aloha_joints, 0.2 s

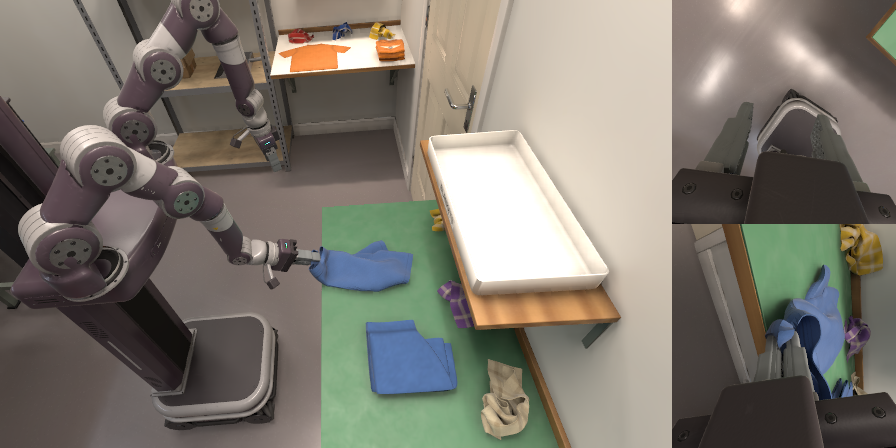R joints -40 50 85 36 34 -54 -89, 472 29 788, 87 15 -48, 49 -2 87, 6. L joints 29 46 -7 135 -50 -1 45, 352 349 915, 10 5 -99, 40 -92 0, 59. Torso joints 770. Base. Camera 556 -645 1653, -1 68 -73, 100 -6 -7
[0.506, 0.810, -0.125, 2.348, -0.880, -0.012, 0.781, 0.63, -0.702, 0.871, 1.484, 0.634, 0.585, -0.943, -1.562, 0.07, 0.770, 0.000, 0.000, 0.000]

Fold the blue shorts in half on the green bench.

[0.506, 0.811, -0.126, 2.348, -0.880, -0.012, 0.781, 0.63, -0.755, 0.941, 1.447, 0.660, 0.624, -1.055, -1.547, 0.36, 0.770, 0.000, 0.000, 0.000]
